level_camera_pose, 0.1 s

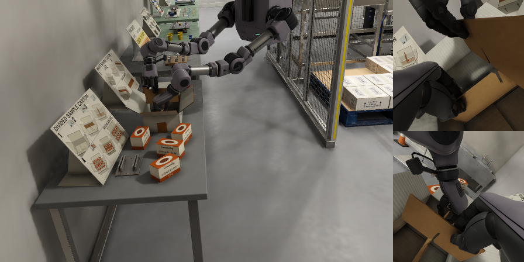R -255 633 1710, 3 99 -10, 7 -10 -99, 0, tips 15 38 124, 21 51 125, 5 50 125, -12 42 56, -28 40 51. L -229 728 1626, -9 100 0, 99 9 -5, 0, tips 15 -40 124, 21 -53 125, 5 -52 125, -12 -43 56, -28 -40 51. Base. Camera 814, -3 46 89, 100 7 0
R436658678503599490507490401000t500500500i500500500m500500500r500500500l500500500 L443682656491600500599509495000t500500500i500500500m500500500r500500500l500500500 B500500500

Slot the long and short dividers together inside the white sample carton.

R436661678502599490507489401000t503521491i499488495m500491495 L443684656490600500599510495000t503479491i499512495m500509496r500501500
